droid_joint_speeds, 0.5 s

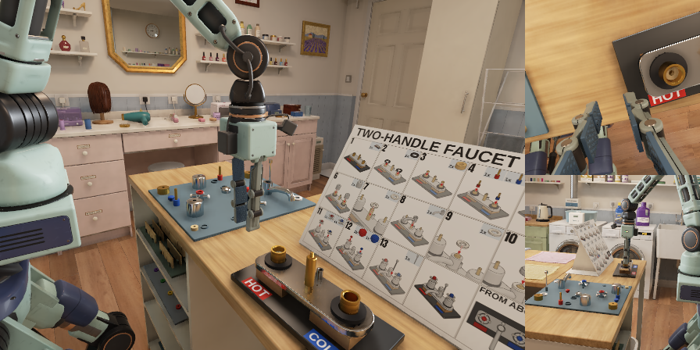R joints 42 18 8 117 -4 45 -34, 369 -245 109, 1 -1 -100, 3 -100 1, 31. Torso joints 324. Base. Camera 90 -685 362, 55 77 -31, 82 -57 3

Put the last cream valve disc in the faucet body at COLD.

[-0.39, -0.19, 0.07, 0.54, -0.03, -0.35, 0.66, 0.78, 0.000, 0.000, 0.000, 0.000]
